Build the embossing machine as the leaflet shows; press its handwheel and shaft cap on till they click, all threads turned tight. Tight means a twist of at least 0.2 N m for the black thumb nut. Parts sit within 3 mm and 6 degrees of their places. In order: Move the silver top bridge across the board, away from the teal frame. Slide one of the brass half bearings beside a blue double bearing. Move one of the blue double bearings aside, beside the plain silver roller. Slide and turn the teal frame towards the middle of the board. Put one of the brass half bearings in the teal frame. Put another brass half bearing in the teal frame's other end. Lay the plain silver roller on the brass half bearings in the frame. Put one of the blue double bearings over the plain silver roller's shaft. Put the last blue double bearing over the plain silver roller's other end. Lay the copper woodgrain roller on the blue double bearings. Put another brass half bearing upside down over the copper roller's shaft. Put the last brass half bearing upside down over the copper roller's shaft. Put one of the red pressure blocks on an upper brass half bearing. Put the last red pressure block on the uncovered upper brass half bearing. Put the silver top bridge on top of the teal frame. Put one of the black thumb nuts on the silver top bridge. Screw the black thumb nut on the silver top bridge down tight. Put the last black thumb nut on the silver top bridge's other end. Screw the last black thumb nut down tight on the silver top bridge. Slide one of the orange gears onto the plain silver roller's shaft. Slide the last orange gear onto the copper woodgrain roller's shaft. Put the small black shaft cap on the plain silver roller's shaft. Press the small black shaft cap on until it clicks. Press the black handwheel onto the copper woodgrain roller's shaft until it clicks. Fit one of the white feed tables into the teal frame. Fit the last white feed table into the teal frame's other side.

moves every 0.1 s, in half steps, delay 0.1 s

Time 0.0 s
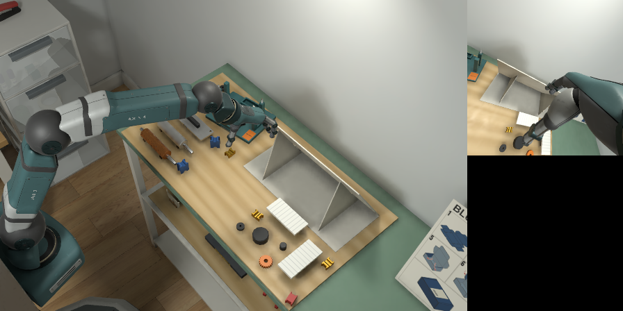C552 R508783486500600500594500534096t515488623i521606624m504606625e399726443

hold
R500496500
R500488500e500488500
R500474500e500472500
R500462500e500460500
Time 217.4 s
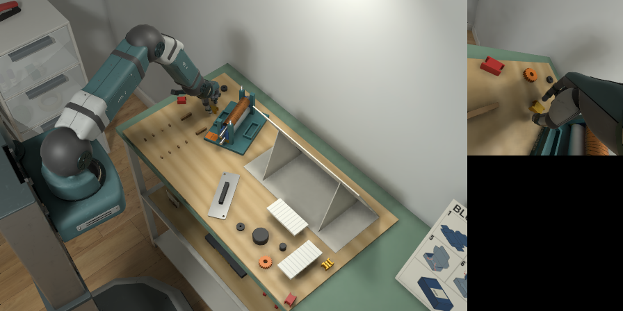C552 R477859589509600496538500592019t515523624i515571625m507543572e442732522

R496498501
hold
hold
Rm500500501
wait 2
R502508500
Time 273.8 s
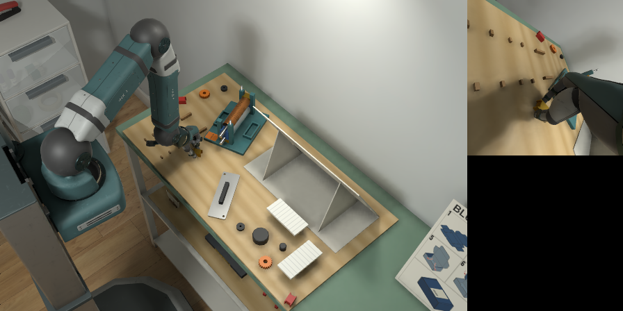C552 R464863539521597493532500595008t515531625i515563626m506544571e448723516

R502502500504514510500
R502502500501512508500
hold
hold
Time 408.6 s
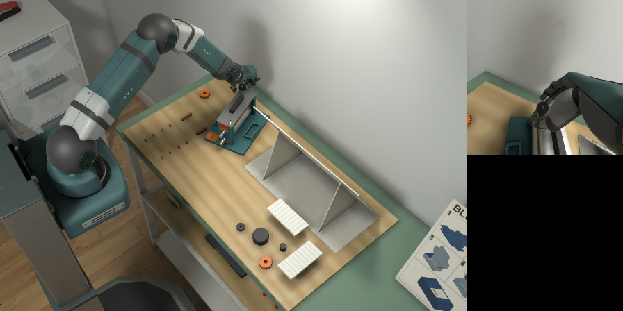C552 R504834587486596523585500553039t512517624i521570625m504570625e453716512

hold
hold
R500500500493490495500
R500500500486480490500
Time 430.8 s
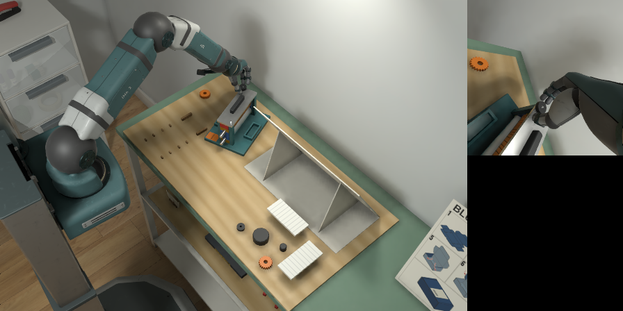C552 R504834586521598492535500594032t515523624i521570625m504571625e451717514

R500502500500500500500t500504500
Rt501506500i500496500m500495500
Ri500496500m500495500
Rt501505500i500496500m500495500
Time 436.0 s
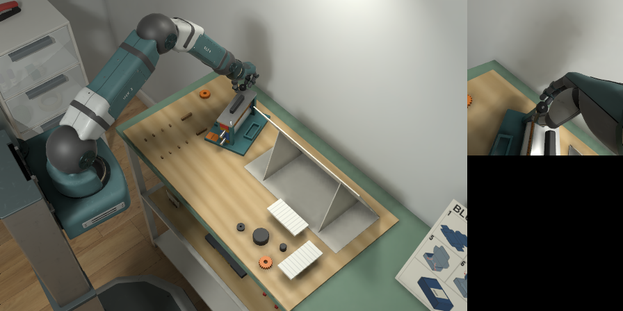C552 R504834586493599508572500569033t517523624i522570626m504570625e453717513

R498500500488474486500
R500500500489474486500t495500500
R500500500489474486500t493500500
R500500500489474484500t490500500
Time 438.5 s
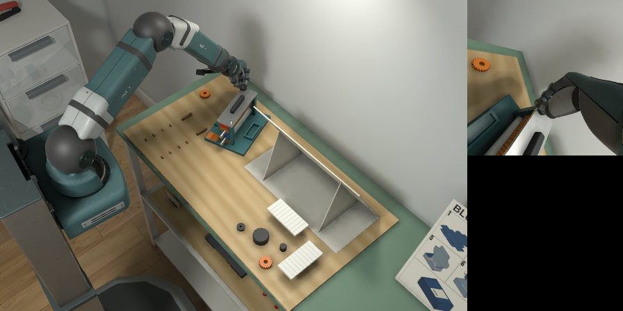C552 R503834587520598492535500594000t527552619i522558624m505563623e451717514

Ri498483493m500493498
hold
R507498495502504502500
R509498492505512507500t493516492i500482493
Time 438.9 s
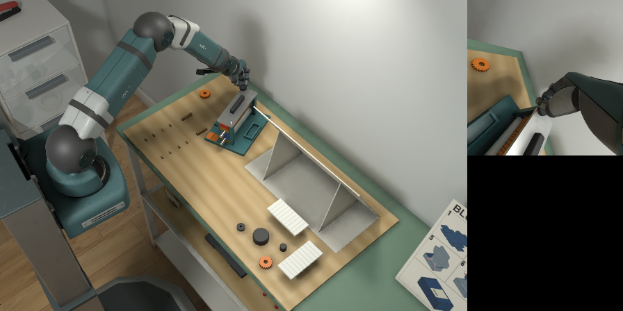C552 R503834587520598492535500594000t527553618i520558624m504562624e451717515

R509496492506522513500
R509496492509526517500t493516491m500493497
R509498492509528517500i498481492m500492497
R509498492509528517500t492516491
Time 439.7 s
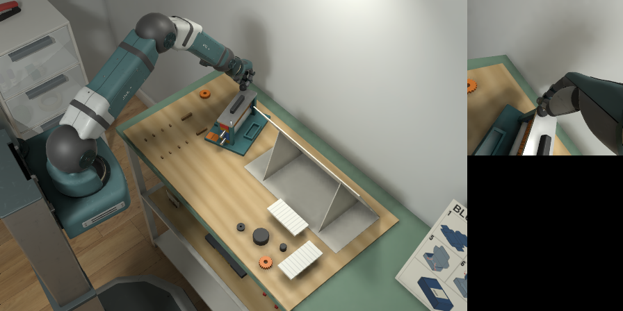C552 R504834588500600500561500579000t526555619i519559624m504560623e452717514

R504500487514528514500
R504500487514528514500i501481492
R504500487514528514500
R502500488514528514500
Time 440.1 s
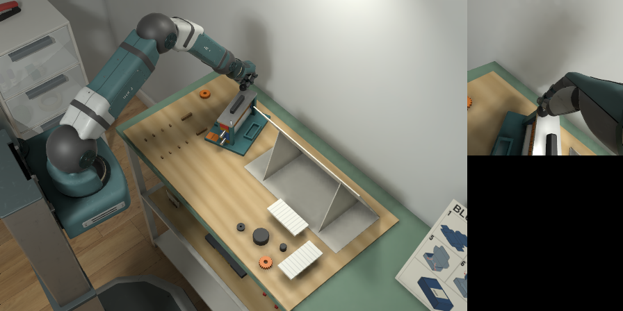C552 R504834588491599511575499566000t525555619i519557624m504560623e453717513

R502500486514526514500t495516491m500493498
R500500488510518509500
R500502488505508503500
Rt494516490i501481491m501492497
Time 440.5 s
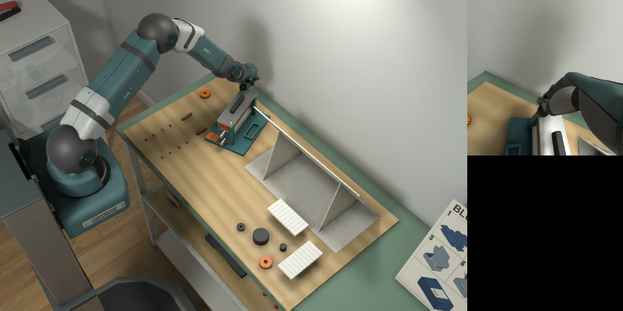C552 R504833588486597522585500553000t525555619i518557624m504561624e453717512

Rt494516490
Rt496514491
Rt494504497i504487495m500497498
Rt491483504i504501499m500505500
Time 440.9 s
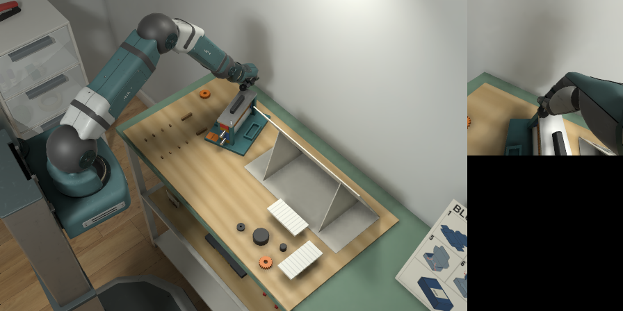C552 R504834588487596523585499553000t526557618i516557624m505560624e453717512

Rt489469506i504512501m499509501
Rt489470506i502513501m499509502
Rt489472505
Rt488476503
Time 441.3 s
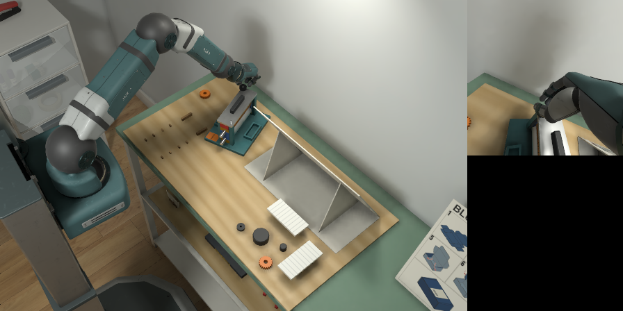C552 R504833587487596523585499553018t522536622i521568625m504569625e453716512

Rt491484501i500501500
Rt498498501
Rt502504500
Rt503506500
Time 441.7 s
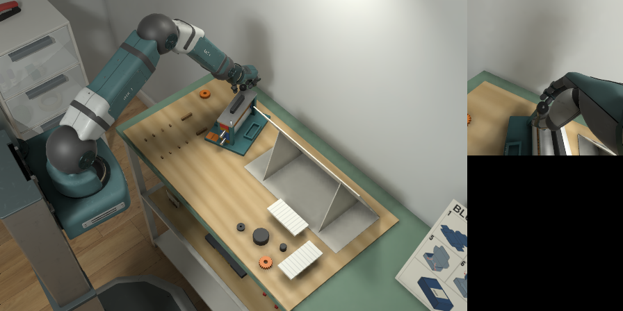C552 R504834586486596523585500552037t513518625i521570625m504571626e453717512

hold
hold
R500486498
R497472492
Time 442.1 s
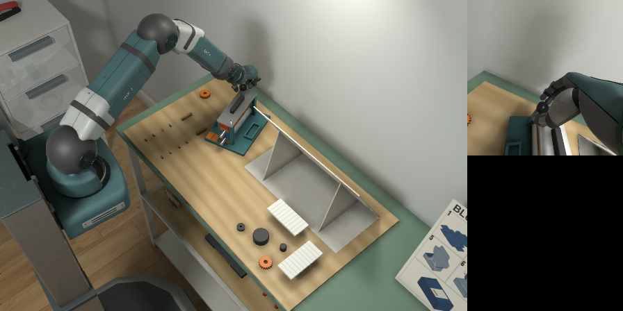C552 R504834586486596523585500552033t515523625i521570625m504571626e453717512

R490464477498498498500
R483464460
R473470438495496497500m500499500
R466474420495496495500t500498500i500502500m500502500
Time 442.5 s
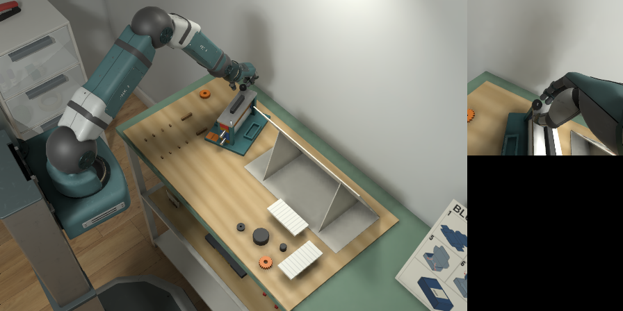C552 R502827580487597522585499553033t515523625i521570625m504571626e451709509

R463478409493494495500
R460482405493494495500i500502500
R463486401493496495500
R467488398493498495500
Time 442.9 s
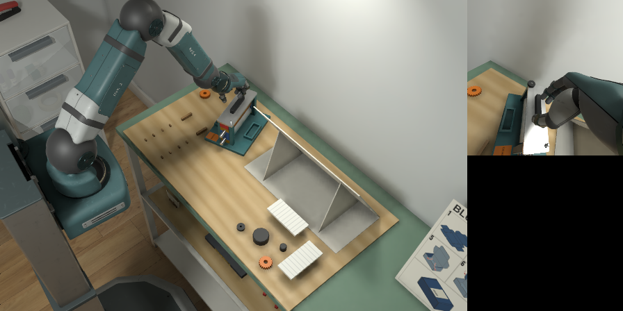C552 R494822561491598517583498556036t515521625i521573625m504573626e448697501

R473490397491498495500
R481494396491500495500
R486498393491502495500
R492500392491504495500
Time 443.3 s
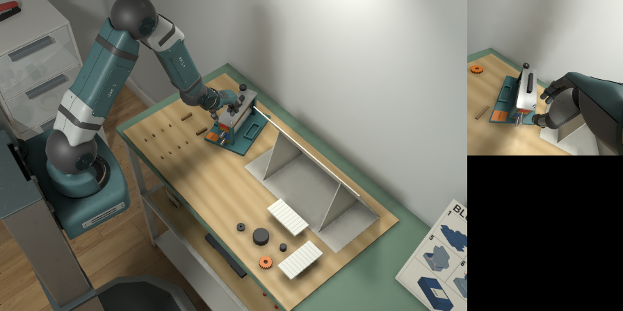C552 R488820539495599512583497556037t515521625i521573625m504573626e446688492

R498500391491506495500
R500502391491508495500
R505506394491510495500
R509516395491512495500
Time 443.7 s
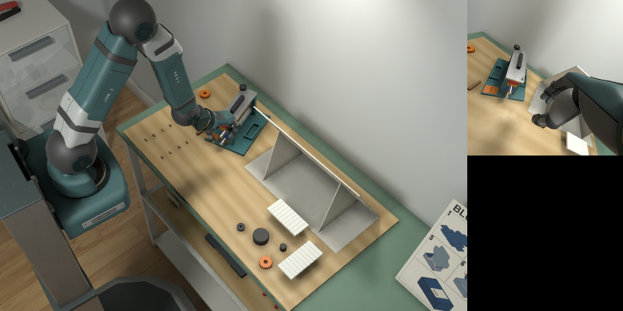C552 R487821517499600506585498552037t515521625i521573625m504573626e447684484

R516528400491514497500
R521542407491514497500
R526556413491514497500
R528564414491516497500
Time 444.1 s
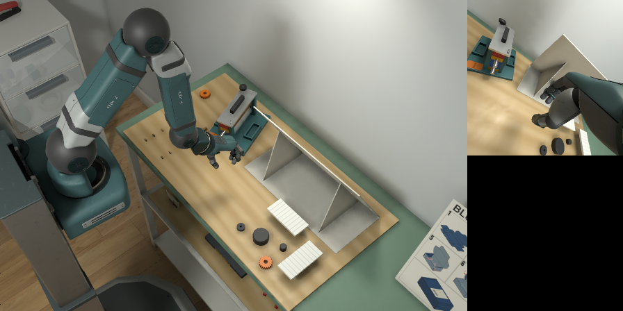C552 R490827497502600500590498544037t515521625i521573625m504573626e455687477

R529568416492516499500
R529570418492516499500
R529568420493514497500
R528562426493514497500
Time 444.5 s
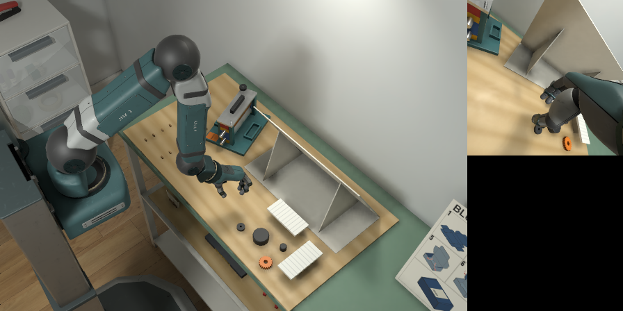C552 R496842480502600495594500533037t515521625i521573625m504573626e470699471

R522554436494512499500
R518542448496508499500
R509524470496504501500
R504508487498502500500
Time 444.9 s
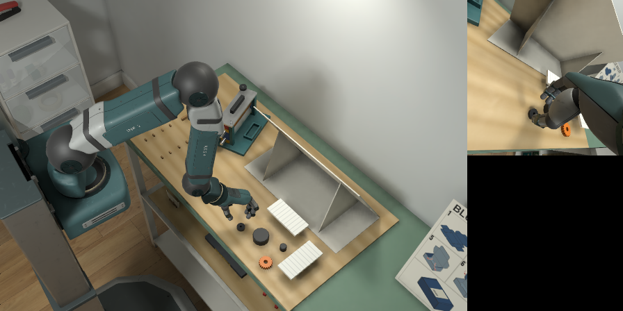C552 R500852468503600491596500526037t515521625i521573625m504573626e479711463

hold
hold
hold
R502514498
R501528496
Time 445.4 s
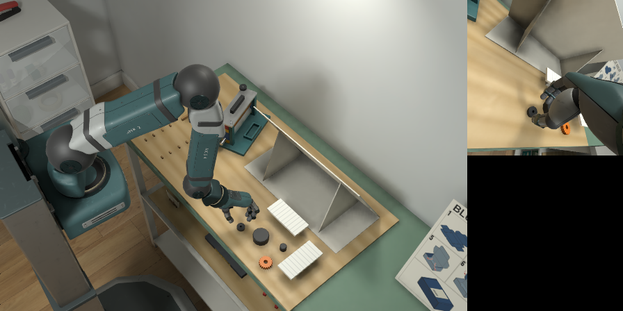C552 R500853467502600491597500526037t515521625i521573625m504573626e480712462

R501536496500502500500
R501538496
R502534498
R500526498
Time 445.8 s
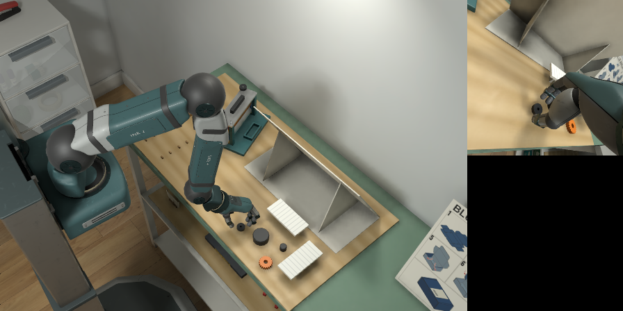C552 R501860466502600491597500525037t515521625i521573625m504573626e483719462

R500514500
hold
hold
Rt500506500i500496500m500494500
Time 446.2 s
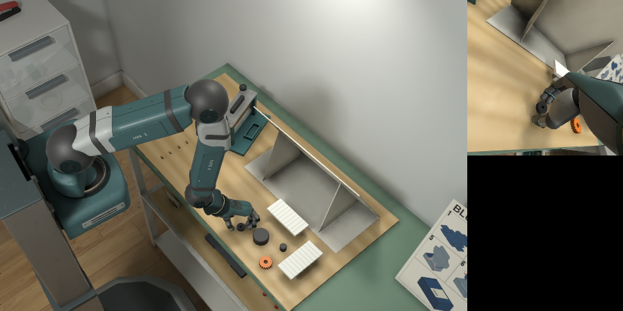C552 R501863466502600491597500525037t515521625i521572625m504573626e484723462

hold
Rt500506500i500495500m500494500
Rt500505500i500495500m500494500
Rt500505500i500494500m500494500
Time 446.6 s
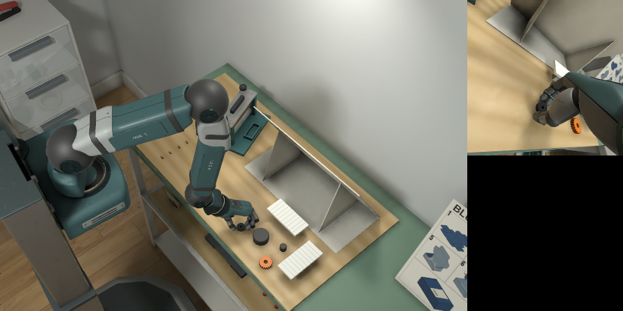C552 R501863466502600491597500525026t515527625i521570626m504566626e484723462

Rt500504500i500494500m500494500
Rt500499499i500493499m501499499
Ri500492500
Ri500493500
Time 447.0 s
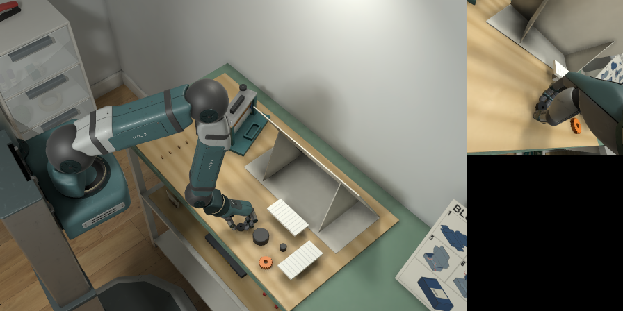C552 R501863466502600491597500525021t515528625i521564626m504563626e484723462

Ri500496500
Rt501507499i500495498m500497499
Rt501514497i500491496m500495498
Rt502519495i499488495m500494498
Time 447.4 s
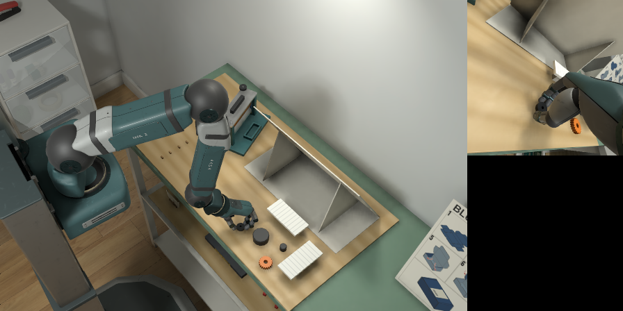C552 R501863466502600491597500525019t515528624i521562626m504563625e484723462

Rm500494498
Rt501512497i499492497m500495498
hold
Ri500492498
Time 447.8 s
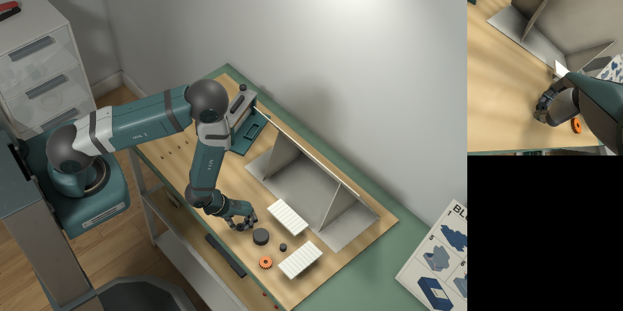C552 R501863466502600491597500525017t515529624i521561625m504562625e484723462

R500498498
R500486500
R501472504
R501456516500496500500
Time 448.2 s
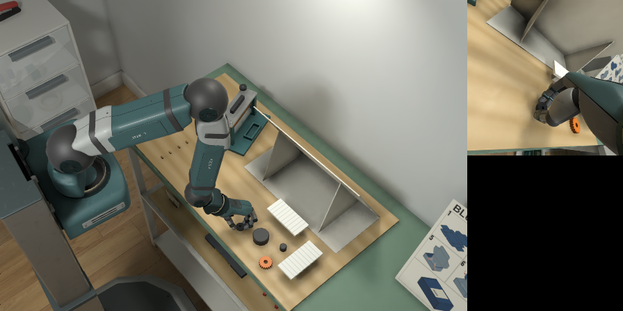C552 R501861466502600491597500525017t515529624i521561626m504562625e484722462

R498444527500492500500
R497434541500488500500
R495426554500484500500
R494422564500482500500
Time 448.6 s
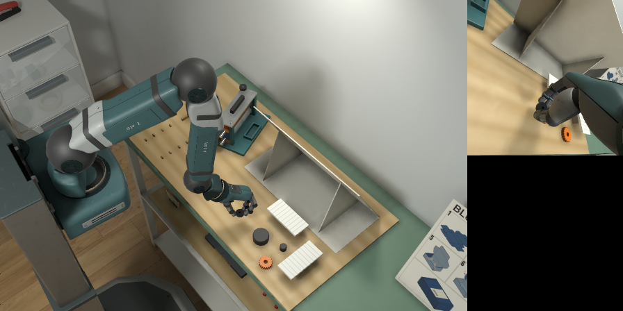C552 R500849473503600491595500532017t515529624i521561626m504562625e478710465

R493422568500482500500t501513496
R494428572500480500500t501515496i499490497
R493436578500480500500t501517495i499489496m500494498
R492452585500478500500
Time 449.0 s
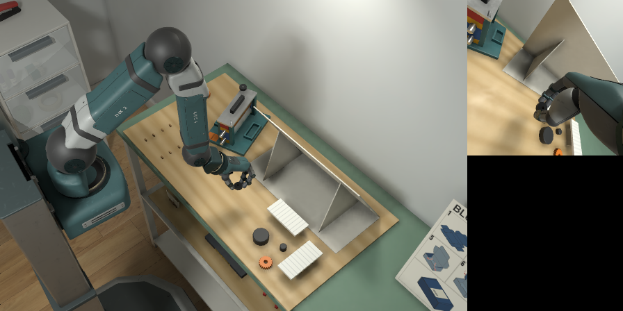C552 R499833487504600491589500545017t515530624i521561626m504562625e465694471

R491468593500478500500t501512497i500492498m500495499
R490484601500476500500
R489496605500476500500t501514496i500491497m501495498
R489500607500476500500t501513497i499492497
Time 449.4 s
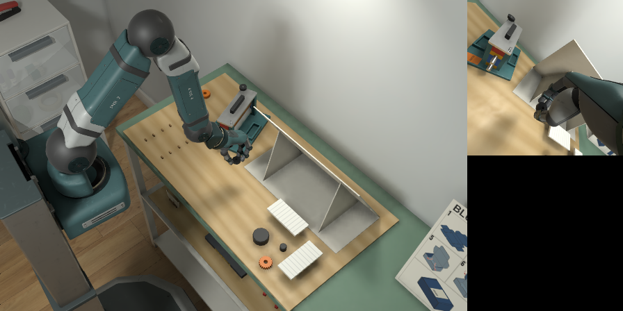C552 R498827506506600492580500559017t515529624i521561626m504562626e456689479

R490500609502478500500t502515495i499491496m500494497
R488500609502478500500t502517495i499490496
R487500606500480500500t502518494
R488500599500482500500
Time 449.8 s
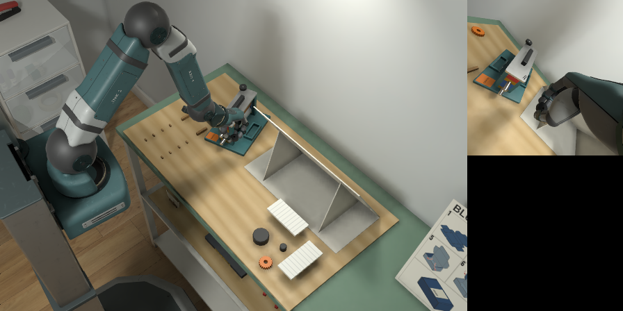C552 R496827528507600493570500572017t515529624i521560625m504562625e453691489

R489502593500484500500m501494498
R492504572502488500500
R492508552502492500500
R495508529t501511497i500493498m500495498
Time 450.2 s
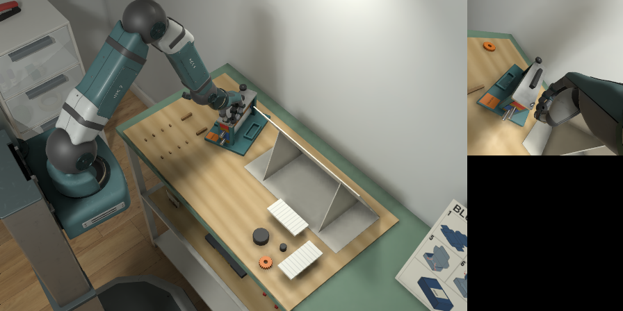C552 R495828545507600494562500579017t515530624i521561625m504562625e450695497

R496510513500498500500
hold
hold
hold
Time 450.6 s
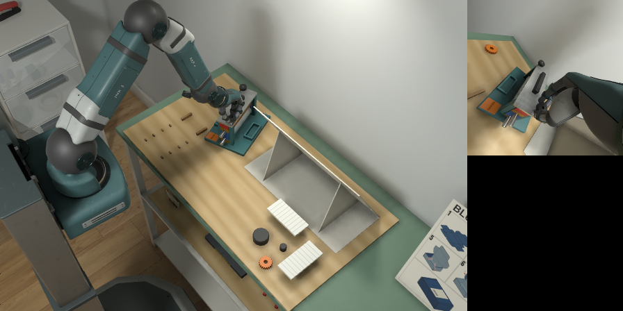C552 R495830548507600494560500580017t515530624i522561625m504562625e450697499

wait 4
R498502498
R496502499
R496504499
R498504498
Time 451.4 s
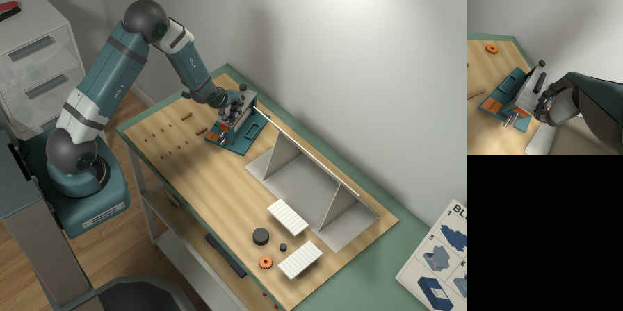C552 R494830548507600495560500580017t515530624i522561625m504562625e450697499

R500504500
hold
R500502500
R498502500
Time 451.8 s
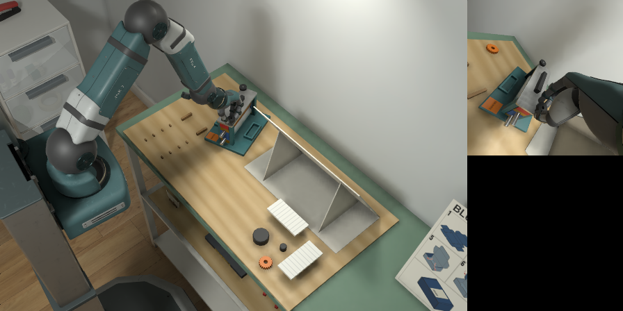C552 R494831548507600495560500580017t515529624i522561625m504562625e451697499

R500506500
R500506500
R502508500
R500508500
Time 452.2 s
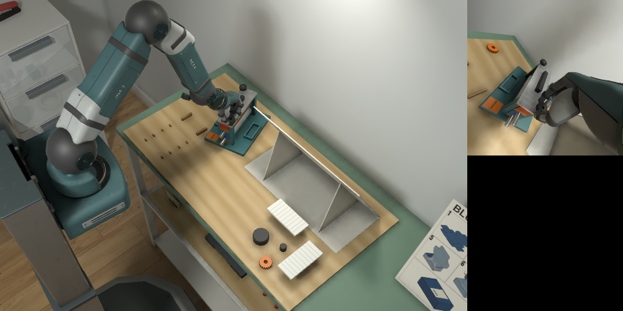C552 R494832548507600495560500580017t515529624i522561625m504562625e451698500

R500508500
R500506500
R500506500t502514496i499492498m501494498
Rt502516495i499491497
Rt503518494i499490496m501493497
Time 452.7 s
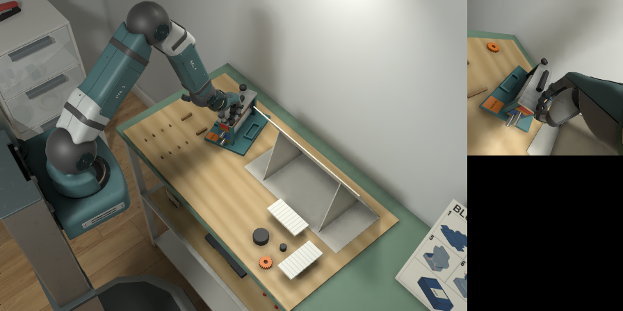C552 R494833548508600495560500580017t515529624i521560625m504562625e452699500

hold
Ri499491497
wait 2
R502504500505512507500
R504502499510522512500
R504502497512528514500
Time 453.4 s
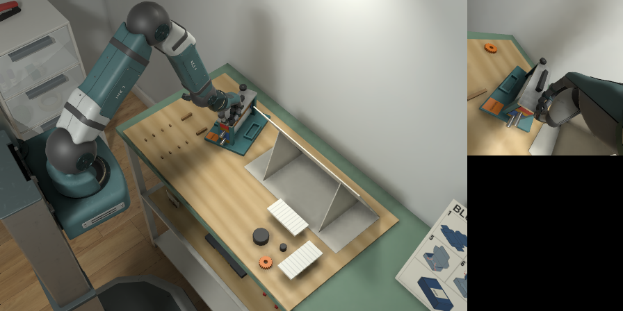C552 R494833548504600497565500576016t515529624i521560625m505561625e452699500

R504502497514530514500
R504502497514530514500
R504502497514530514500
R504502497516528513500
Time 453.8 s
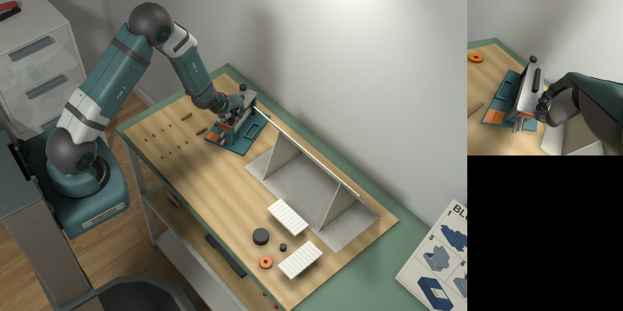C552 R494833548495600507579500562016t515529624i521560625m505561624e453699500

R503502495518528511500
R501502496518528511500
R501502496520528511500
R501502496520528511500t501515496i499492498m500495499
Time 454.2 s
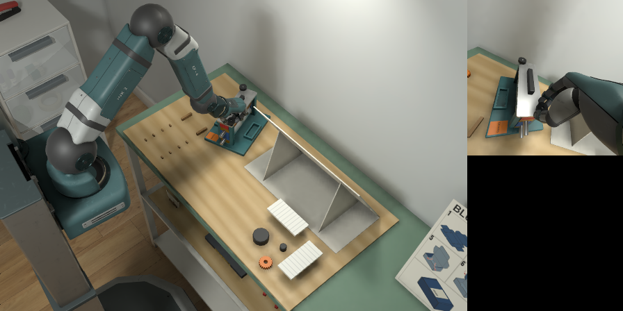C552 R495833547490597522590500544016t516529624i521560625m505561624e454700499

R501502496520526509500t501512497i499494498m500496499
R500502498513516504500t500504499i500498499m500499500
Rt500499500i500501500m500501500
Rt500497500i500503500m500503500
